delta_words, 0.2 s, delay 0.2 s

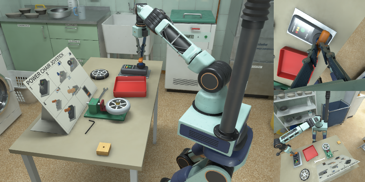R 17 565 1392, -2 100 0, 83 2 56, 15. Base. Camera 712, -1 52 85, 100 2 0

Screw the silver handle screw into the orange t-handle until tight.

R away 1 ccw 2 B500500500
